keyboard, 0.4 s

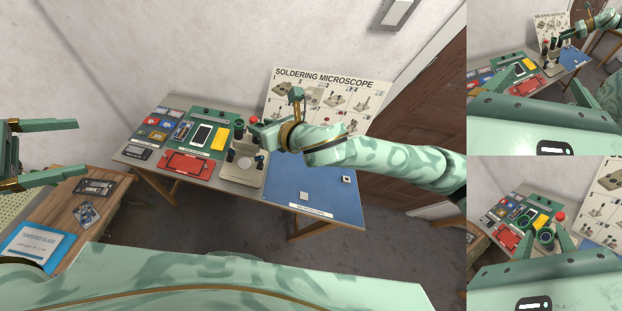R 76 323 326, -39 52 76, 88 -3 48, 46. L -305 234 185, 76 38 52, 53 10 -84, 110. Base. Camera 1331, 0 82 57, 100 0 0

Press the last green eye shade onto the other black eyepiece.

R> a3 r40 s16 z12
